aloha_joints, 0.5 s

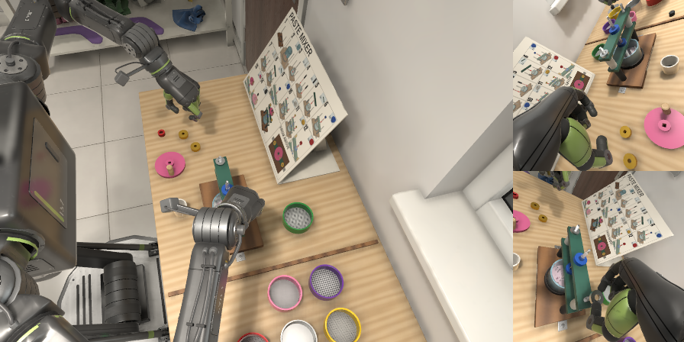R joints 82 53 -80 121 78 -59 16, 426 -99 172, 1 2 -100, 58 81 2, 9, tips 18 29 107, 18 62 108, 6 45 65, -10 42 58, -22 41 52. L joints 74 85 -79 134 82 -50 6, 360 246 140, 0 0 -100, -72 69 0, 20, tips 17 -22 106, 17 -71 108, 6 -43 74, -10 -40 66, -22 -39 59. Torso joints 384. Base. Camera 366 -435 916, 15 51 -85, 97 -26 2
[1.289, 1.489, -1.383, 2.335, 1.424, -0.873, 0.110, 0.21, 0.017, -0.022, 0.106, 0.017, -0.071, 0.108, 0.006, -0.043, 0.074, -0.010, -0.040, 0.066, -0.022, -0.039, 0.059, 1.435, 0.921, -1.395, 2.118, 1.364, -1.024, 0.280, 0.10, 0.018, 0.029, 0.107, 0.018, 0.062, 0.108, 0.006, 0.045, 0.065, -0.010, 0.042, 0.058, -0.022, 0.041, 0.052, 0.384, 0.000, 0.000, 0.000]

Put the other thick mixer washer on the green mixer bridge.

[1.169, 1.662, -1.471, 2.320, 1.403, -0.648, -0.025, 0.21, 0.017, -0.022, 0.107, 0.017, -0.071, 0.108, 0.006, -0.044, 0.073, -0.010, -0.040, 0.066, -0.022, -0.039, 0.059, 1.429, 0.900, -1.401, 2.117, 1.336, -1.026, 0.309, 0.00, 0.017, 0.032, 0.105, 0.019, 0.058, 0.106, 0.006, 0.045, 0.065, -0.010, 0.041, 0.058, -0.021, 0.041, 0.052, 0.384, 0.000, 0.000, 0.000]
